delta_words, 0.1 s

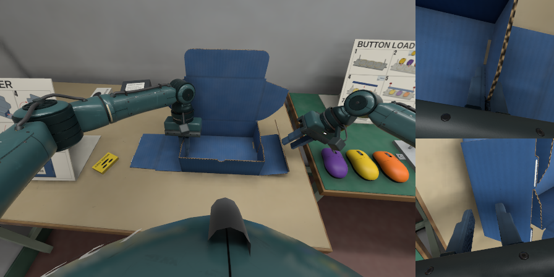R 265 448 385, -51 85 15, -86 -51 0, 30. L -78 497 390, -2 96 -27, -100 0 8, 3. Base. Head 5 48. Camera 514, 0 74 67, 100 0 0

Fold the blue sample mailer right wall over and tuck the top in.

R left 22 up 19 away 5 tipaway 5 open 25 L down 18 near 3 tipnear 1 open 1 B500500500 E499500
